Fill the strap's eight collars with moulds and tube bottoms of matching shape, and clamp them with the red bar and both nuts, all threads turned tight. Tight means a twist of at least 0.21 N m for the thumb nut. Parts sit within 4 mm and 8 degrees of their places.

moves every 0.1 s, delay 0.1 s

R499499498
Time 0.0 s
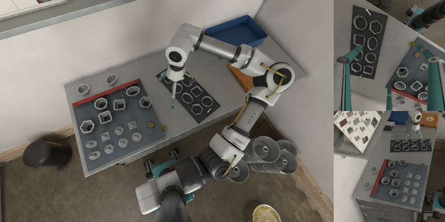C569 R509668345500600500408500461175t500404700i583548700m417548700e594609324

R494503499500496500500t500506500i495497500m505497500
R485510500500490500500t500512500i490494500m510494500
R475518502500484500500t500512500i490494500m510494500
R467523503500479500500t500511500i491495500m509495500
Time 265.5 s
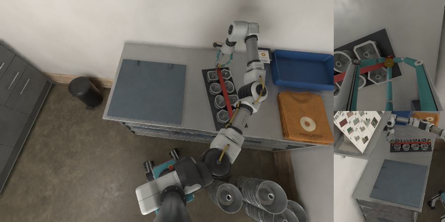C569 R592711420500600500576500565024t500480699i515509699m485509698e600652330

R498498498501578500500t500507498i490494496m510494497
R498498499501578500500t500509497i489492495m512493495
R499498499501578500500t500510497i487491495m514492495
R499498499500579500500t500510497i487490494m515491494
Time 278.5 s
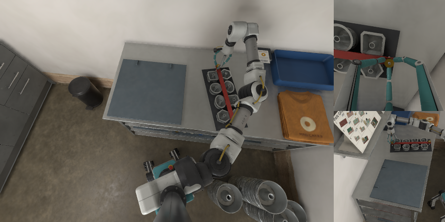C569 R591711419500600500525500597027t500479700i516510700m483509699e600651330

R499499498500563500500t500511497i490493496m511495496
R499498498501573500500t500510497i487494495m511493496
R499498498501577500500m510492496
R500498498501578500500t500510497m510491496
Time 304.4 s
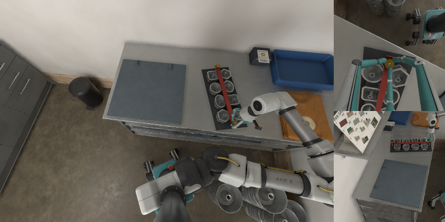C568 R603712313500600500402500519021t500484697i515507698m485511698e635630231

R499498501500504500500i455494479m536465475
R499498501500516500500
R499498501500528500500
R499498501500528500500e500497501
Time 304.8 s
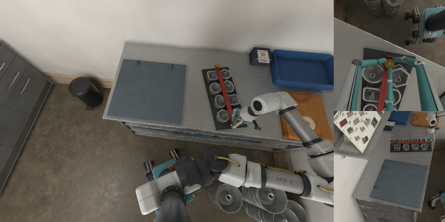C569 R603712313500600500403500526021t500484697i515507698m485511698e635629231

Ri455495480m536464476
hold
Ri455497480m535463476
hold
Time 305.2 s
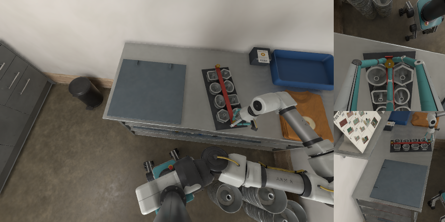C568 R603712313500600500410500544021t500484697i515507698m485511698e635628231

hold
R499498501501516500500t500526490i455498480m535462475
R499498501501529500500
R499498501501529500500
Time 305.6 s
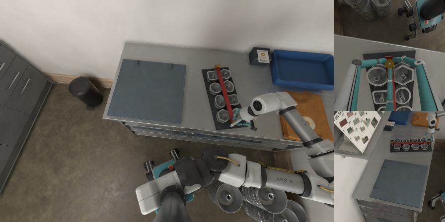C569 R603712313500600500413500550021t500484697i515507698m485511698e635628231

R500498501500520500500
Ri455499480m534461475
hold
hold
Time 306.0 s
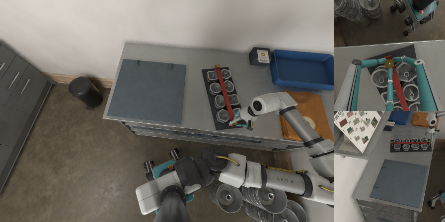C569 R603712313500600500425500566021t500484697i515507698m485511698e635626231

Ri455500481m533460475
R500498501500504499500
R500498501500517499500e501501502
R500498501500529499500
R500498501501528500500m533459475
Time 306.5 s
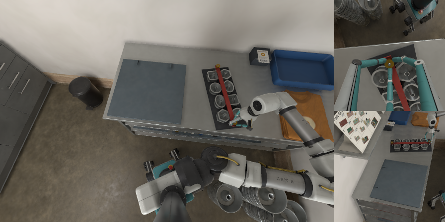C568 R603712313500600500428500569021t500484697i515507698m485511698e635626231

R500498501501520500500
R501498501
hold
hold
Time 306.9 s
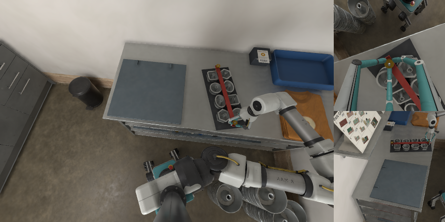C568 R603712313500600500445500584021t500484697i514507698m484510698e635625231

hold
Rt500520494i467494487m531473482
R501498501500501500500t500507498i489499497m509489496
Rt500499500i500501500m499500500
Ri500502500m498500500
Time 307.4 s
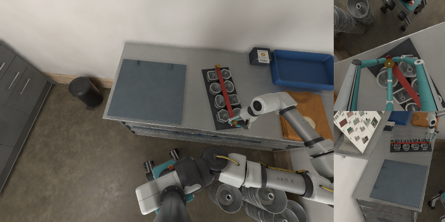C568 R603712313500600500446500584022t500483698i516506698m485511698e635625231

Rt500499500i500502500m497500500
R499499500500497500500
R499499500500481500500i498502499
R499499500500462500500t500500499i497502499e503510501
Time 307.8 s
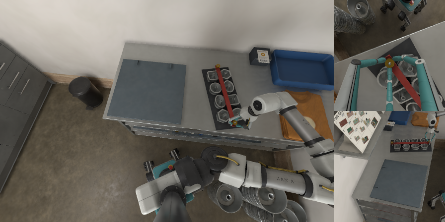C568 R603712314500600500446500584027t500481698i519507699m482511698e635625231

R499499500500446500500i497502499
R499498500500438500500
R499498500500436500500e504515501
R499498500500435499500i498499500
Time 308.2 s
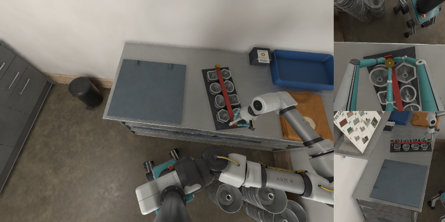C569 R603712314500600500414500551028t500480697i517510698m482512698e635628231

R499499499500434499500t500501500i498498500e504516501
R499499499500434500500t500495502i503500501m500499501
R498499499500434500500m505496501
R498499500500438500500t500497501i500499500m499500500e503512501
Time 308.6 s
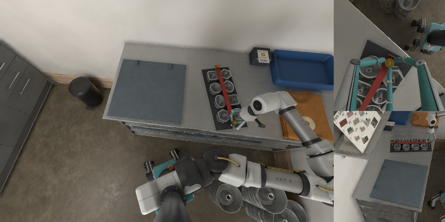C569 R603712314500600500401500484029t500479698i517511699m482511699e636632231

R498499500500454500500t500513496i483490494m515491494
R499499499500473500500t500527491i467481486m530483485
Rt500532487i458475478m539478479
R500498500500499500500i461474478m539479479
